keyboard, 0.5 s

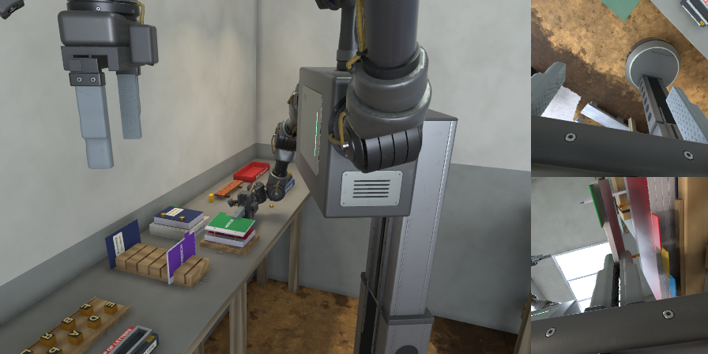R -100 591 1301, -35 13 -93, 5 99 12, 4. L -153 95 402, 0 100 0, -8 0 100, 110. Base. Camera 668, 0 31 95, 100 -2 0

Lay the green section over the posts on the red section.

R> f11 s1 x4
